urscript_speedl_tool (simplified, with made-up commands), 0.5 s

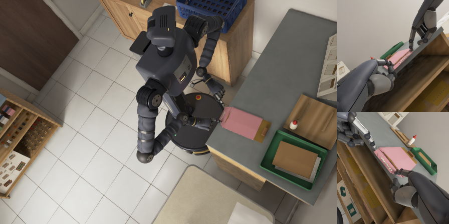R -169 1666 561, 16 99 0, 98 -16 -8, 0, tips 33 78 94, 30 123 115, 5 40 64, -10 37 58, -22 38 55. L -86 1666 724, 33 83 -46, -47 56 68, 0, tips 33 -78 95, 29 -109 122, 5 -40 64, -10 -38 59, -22 -38 55. Base. Camera 2454, -23 90 37, 97 25 0

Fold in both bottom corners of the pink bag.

right: speedl(in_tool([0.000, 0.000, 0.000, 0.00, 0.00, 0.00]), a=5)
right: rq_move(255)
right: set_thumb([0.000, 0.000, 0.000])
right: set_index([-0.001, -0.018, 0.005])
right: set_middle([0.000, 0.000, 0.000])
right: set_ring([0.000, 0.000, 0.000])
right: set_little([0.000, 0.000, 0.000])
left: speedl(in_tool([-0.001, 0.018, 0.062, 0.14, 0.02, 0.01]), a=5)
left: rq_move(255)
left: set_thumb([0.000, 0.000, 0.000])
left: set_index([0.000, 0.000, 0.000])
left: set_middle([0.000, 0.000, 0.000])
left: set_ring([0.000, 0.000, 0.000])
left: set_little([0.000, 0.000, 0.000])
set_base([0.000, 0.000, 0.000])
